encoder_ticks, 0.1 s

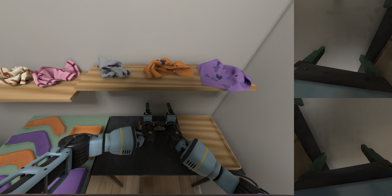R joints 41 21 -49 92 -47 -47 -10, 610 -141 95, 99 0 -15, 15 -1 99, 110. L joints 72 8 -94 77 -31 -74 14, 611 -2 97, 99 1 -14, -14 2 -99, 110. Torso joints 458. Base. Head 0 42. Camera 166 0 621, 74 0 -67, 0 -100 0
2517,2285,1496,3100,1508,1515,1937,110,2873,2144,975,2925,1691,1204,2205,110,458,0,0,2048,2049,2526

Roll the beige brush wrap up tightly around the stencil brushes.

2492,2298,1496,3146,1508,1493,1924,110,2862,2158,974,2975,1683,1170,2189,110,458,0,0,2048,2049,2526
